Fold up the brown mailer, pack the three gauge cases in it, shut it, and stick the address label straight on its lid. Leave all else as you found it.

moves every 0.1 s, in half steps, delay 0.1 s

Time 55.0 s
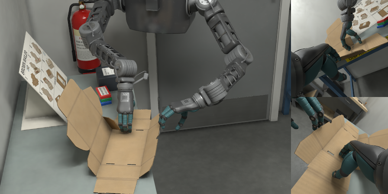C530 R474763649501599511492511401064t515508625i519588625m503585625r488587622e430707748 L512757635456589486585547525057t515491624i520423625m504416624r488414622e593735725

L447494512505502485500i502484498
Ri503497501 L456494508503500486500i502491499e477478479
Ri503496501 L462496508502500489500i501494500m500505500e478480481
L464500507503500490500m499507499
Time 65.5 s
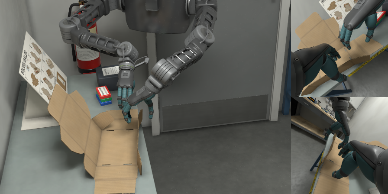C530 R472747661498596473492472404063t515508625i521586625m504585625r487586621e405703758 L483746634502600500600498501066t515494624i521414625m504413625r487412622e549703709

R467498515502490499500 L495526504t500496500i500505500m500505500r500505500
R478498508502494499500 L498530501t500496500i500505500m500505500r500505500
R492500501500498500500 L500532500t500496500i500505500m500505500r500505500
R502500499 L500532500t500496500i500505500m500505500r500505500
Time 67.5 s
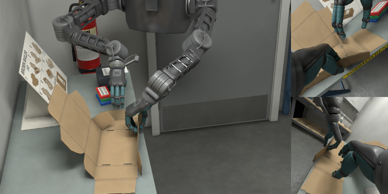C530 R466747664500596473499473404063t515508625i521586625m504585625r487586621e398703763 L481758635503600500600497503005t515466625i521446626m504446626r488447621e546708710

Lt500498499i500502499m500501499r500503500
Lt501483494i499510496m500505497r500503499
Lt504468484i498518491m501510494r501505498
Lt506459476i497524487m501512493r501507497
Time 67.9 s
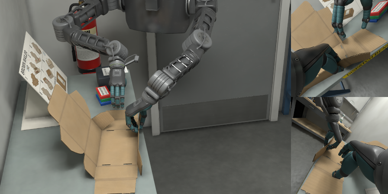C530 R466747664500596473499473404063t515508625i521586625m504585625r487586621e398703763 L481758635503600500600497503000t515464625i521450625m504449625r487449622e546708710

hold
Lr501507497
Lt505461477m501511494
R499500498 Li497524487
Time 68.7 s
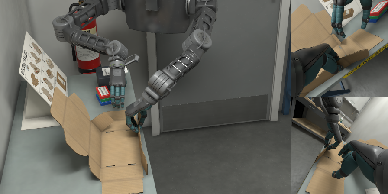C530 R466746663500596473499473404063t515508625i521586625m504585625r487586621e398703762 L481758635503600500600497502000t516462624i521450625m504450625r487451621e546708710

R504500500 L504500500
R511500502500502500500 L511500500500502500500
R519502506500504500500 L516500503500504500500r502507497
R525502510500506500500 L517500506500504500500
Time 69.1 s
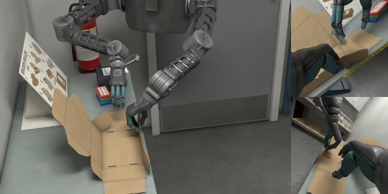C530 R467746664500596473499473404063t515508625i521586625m504585625r487586621e399703762 L482758635503600500600497502000t516461624i521449625m504450625r487452621e547709710

R530500512500506500500 L522500509500504500500e539512496
R532498516500506500500 L526500512500506500500
R531500520500508500500e517494487 L526500518499508498500i497526486m501510495r501504498
R531500527500508500500e512496491 L523500526500508500500
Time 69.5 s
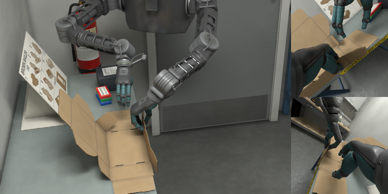C530 R473746666499596473494473404063t515508625i521586625m504585625r487586621e402704760 L487758637503600500600497498000t516461624i521449626m504451624r488453621e555711710

R530500534500506500500 L522500530500506500500
R529502538500506500500 L522502535500506500500
R524500542500506500500 L517500540500506500500
R517500545501504502500 L514500544500506500500
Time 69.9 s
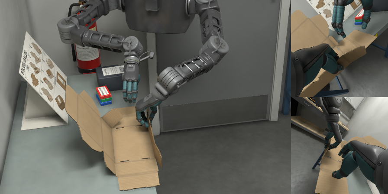C530 R479747673497596473489472404063t515508625i521586625m504585625r487586621e404704758 L492758644503600499600497493000t517461624i521449626m505451625r488454621e566717710

R509500548501504502500 L507500547
R505500552e489496506 L502502551502502499500t503462478i497527485
R501500549 L499500548502502499500
R501500542 L498500541500502500500
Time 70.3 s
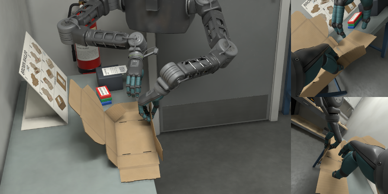C530 R482746684496596473487472405063t515508625i521586625m504585625r487586621e403705759 L493758654504600499599496490000t517461624i521449626m505451625r488454621e575722713

R501502530 L499500530
R500502522 L501500521e516500503
L500500511
R499500503
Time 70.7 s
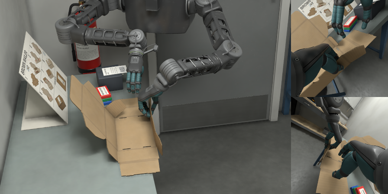C530 R482747691496596473487472405063t515508625i521586625m504585625r487586621e401705761 L493758661503600499599497490000t517461624i521449626m505451625r488454621e580724715

hold
hold
R500500500500502500500 L500500500500506500500
L499500503500510500500
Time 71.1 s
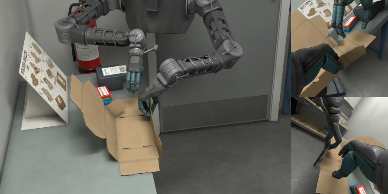C530 R481747692496596473487473405063t515508625i521586625m504585625r487586621e401705761 L493758661503600499599497489000t517461624i521449626m505451625r488454621e580724715

L497500503500510500500
L497500503500510500500t502462478m500508495r500502499
L499500503500512500500
L499500503500512500500
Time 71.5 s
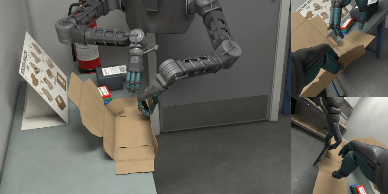C530 R481747692496596473486473405063t515508625i521586625m504585625r487586621e401705761 L493758662503600499598497481000t517461624i521449626m504451625r488455620e579723714

L499498503500510500500
L499500503499508498500
L498500501499506498500
hold
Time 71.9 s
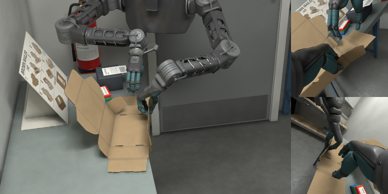C530 R481747692496596473486473405063t515508625i521586625m504585625r487586621e401705761 L492758663504600499597496474000t517461624i521449626m503451625r488454620e577723714

L500500500
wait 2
L500502500t501462478
Re498494501 Le501494502
Re501490502 Le501488504
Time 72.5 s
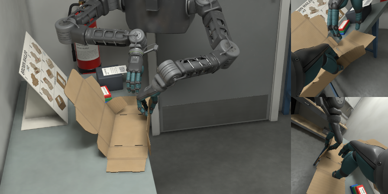C530 R481747692496596473486473405063t515508625i521586625m504585625r487586621e401705761 L492758662504600499596496474000t516461624i521449626m503451625r488454620e577723714

R500502500e501488502 Le501484504
Re501486502 Le500484504
Re501484504 Le500482504
Re501482504 Le498478507
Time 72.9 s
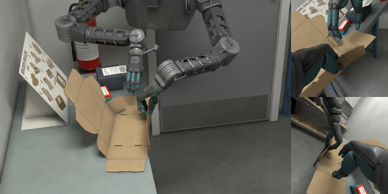C530 R481747692496596473486473405063t515508625i521586625m504585625r487586621e401703761 L492758662504600499596496474000t516461624i521449626m503451625r488454621e577720714

Re501480504 Le498476507
R500502500e501478504 Le498476507
Re501480504 Lt501462478i497528484e498476507
R500500500e501480504 Le497476508
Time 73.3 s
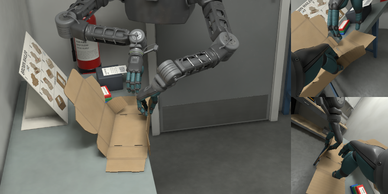C530 R481747692496596473486473405063t515508625i521586625m504585625r487586621e402698762 L492758662504600499596496474000t516461624i521449626m503451625r488454621e576715715

Re504480505 Le497474508
Re504478505 Le496472506
Re504478505 Le496472506
R500500500e504478505 L499500503e494474507
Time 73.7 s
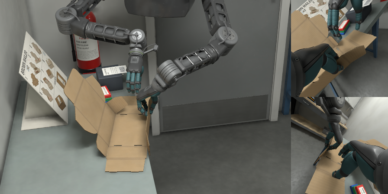C530 R481747692496596473486473405063t515508625i521586625m504585625r487586621e402694763 L492759662504600499596496474000t516461624i521449626m503451625r488454621e575709717

Re504476505 Le494474507
Re503480503 Le493476505
Re503486503 Le495482504
R500498500
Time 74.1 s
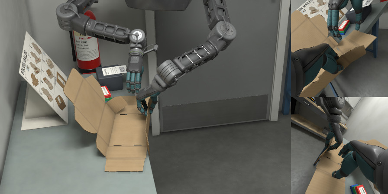C530 R481747692496596473486473405063t515508625i521586625m504585625r487586621e404689763 L492759663504600499596496474000t516461624i521449626m503451625r488454621e573703718

Re501494502 L500498500e499492503
Lt500462478
hold
hold
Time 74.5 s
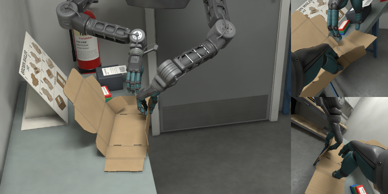C530 R481747692496596473486473405063t515508625i521586625m504585625r487586621e404688763 L492758663504600499596496474000t516461624i521449626m503451625r488454621e573701718

hold
hold
L502500499t500467483i497524487m501507496r500502499
L504500499t499485495i499511496m501503499r500501500
L506500498t500501500i500499500m500499500r500499500
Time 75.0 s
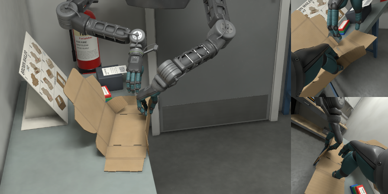C530 R481746692496596473486473405063t515508625i521586625m504585625r487586621e404688763 L492758663504600499596496474000t516462624i521449626m503451625r488454621e573701718

L503500497501496502500t500502500i500497500m500497500r500497500
L499504485503486503500t500504499i500495500m500495499r500495500
L494506472506474504500t499513499i500484499m500486499r499481502
L488508462509466507500t499524500i499479500m500476501r499471501
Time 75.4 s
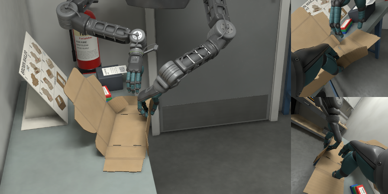C530 R482746692496596473486473405063t515508625i521586625m504585625r487586621e404688763 L493759661503600500598498478003t516465624i521446626m503448625r488451621e573702719

L486510458509462507500t499525501i499477500m500473501r500470500
L489512459509462507500t500515501i500482500m501480501r501481499
L490512461507464506500t500506500r501491499
L492516473504476505500
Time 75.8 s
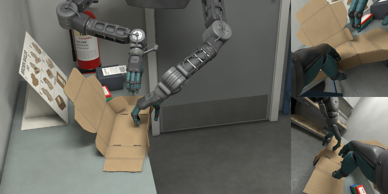C530 R481746692496596473486473405063t515508625i521586625m504585625r487586621e404688763 L490761652495600508600504509059t515491625i521417626m504417625r487416622e568702718

L493518488501488504500r500499500
L495522498
L496524501
L501524502501500497500m499497501
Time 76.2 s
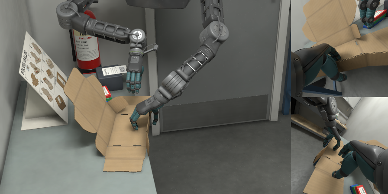C530 R481746692496596473486473405063t515508625i521586625m504585625r487586621e404688763 L488764649492599509598507518061t515492624i521415626m505417624r488414621e565703719

Lm499494502
Lm498493503
Lm498491504
R506500504500498500500 Lm497491504
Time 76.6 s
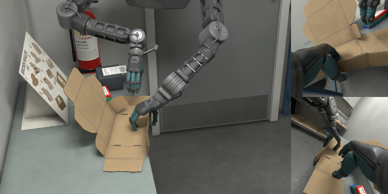C530 R482746691496596473486473405063t515508625i521586625m504585625r487586621e404688763 L488764649491599508598508517060t515492624i521415626m505420623r488414621e564703719

R544500515504496499500 L506520504504500494500m497489504
R588502529506494500500e555512471 L506522504506500493500m497488504
R610506531508492499500e573514466 L508524503506500493500m497487505
R607512528510494498500e579518470 L506524504508500493500m497486505
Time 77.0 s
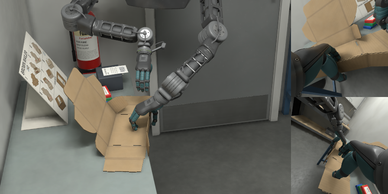C530 R494747696497597476489476404063t515508625i521586625m504585625r487586621e410689760 L487764649491599510598508517060t515492624i521415626m505420623r488414622e564703719

R594532518515496501500e584522475 L506526504m496485505
R578552503521498505500e587522480 L504528505506498493500m496484504
R541558484525500510500 L506528504506498493500m496482504
R503552473526502512500e547520499 Lm496481504
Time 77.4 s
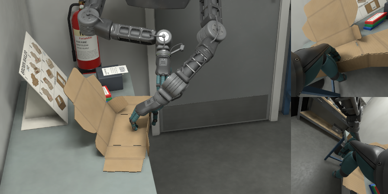C530 R513755699495599489492489401063t515508625i521586625m504585625r487586621e428694755 L488764648490599512598507517060t515492624i521415626m505420624r488414622e562702718

R467532474518502508500e508524510 Lm495481504
R447512484510500503500
R436502494501500502500
R434500495496500500500 L504530509
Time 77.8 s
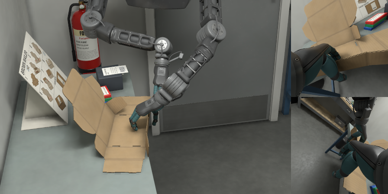C530 R506761694490599500491499400063t515508625i521586625m504585625r487586621e431697756 L488764648490599513598508518062t515492624i521415626m504416625r488414622e562701718

R435500492489500498500
R439496487482500496500
R446494476474498495500
R454490464469498492500e458496518 Lm497489503
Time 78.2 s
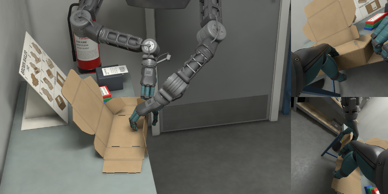C530 R494761691491599492492491401063t515508625i521586625m504585625r488585621e419697760 L488764648490599512598508518064t515492624i521415626m503412625r488414622e562702718

R467490457469498492500e473496512
R475490452474498495500r500501501 Lm498494503
R487494449482500498500 Lm499496502
R499496453489500500500m500503500 Lm500499502
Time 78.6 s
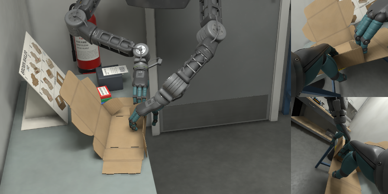C530 R487758680497595470492469405060t515508625i521581625m504584625r488586622e413697763 L488764647489599512598509518066t515492624i521415626m502406626r488414622e562701718

R508498469496500500500m500501500r500500499 Lm500501502
R507500489i501504500 Lm500502502
Ri501504500 Lm500503502
Ri501504500 Lm501505502
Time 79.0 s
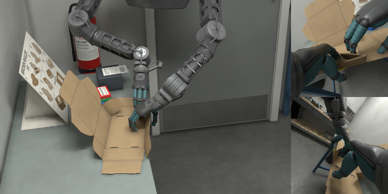C530 R487758673497594466492466406062t515508625i521584625m504586625r488586621e416697761 L487764647489599512598509518066t515492624i521415626m503408626r488414622e562702718

Lm501506502
Lm501507501
Lm501507501
Lm501508501
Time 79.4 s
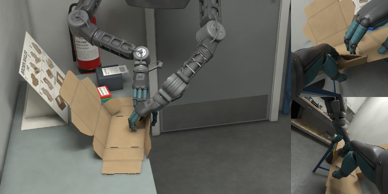C530 R487758673497594466492466406063t515508625i521586625m504586625r488586621e416697761 L487764647489599512598509519065t515492624i521415626m503409626r488414622e561701718

R503504507 Lm501509501
R504506509 Lm501510501
R504506509i500500501 Lm501511501
Lm501511501
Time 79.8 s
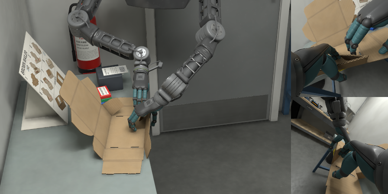C530 R487758673497594466492466406064t515508625i521588625m504586625r488586621e416698762 L487764647489599512598508519065t515492624i521415626m503410625r488414622e561701718

Ri500498500 Lm501512501
Lm501513501
Ri500498500 Lm501514500
Ri500499500
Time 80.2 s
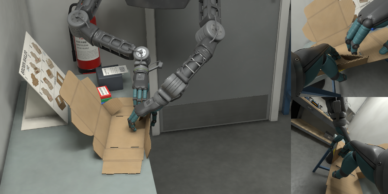C530 R487758673497594466492466406063t515508625i521586626m504586625r488586621e416698762 L486764647489599512598508519064t515492624i521415626m503411626r488414622e561701718

Lm501515500
hold
Lm502515500
R502500512500500500500t500495500i501505500m500505500r500505500 Lt500496500i500502500m501505500
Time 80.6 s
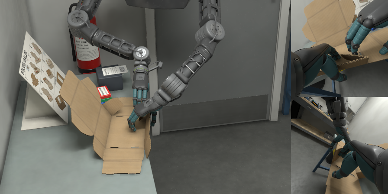C530 R487758673497594466492466406062t515508625i521585626m504586625r488586621e416698762 L486764647489599512598508519064t515492624i521415626m504412625r488414622e561701718

R492490546498510501500t500483500i501519499m500517500r500517500e478500510 Lt500491500i500505500m500503500r500504500
R481480586498522501500t500475495i501533492m500524497r500523497e467506521 Lt500488499i500506499m500503500r499500500
R499484599496530501500t500477493i500534486m500523494r500522494e492522518 Lt500495500i500503500r500499500
R528496592496538501500t500485493i500515492m500515494r500515495e536536506 Lt500497500i500503500m500507501r500507500
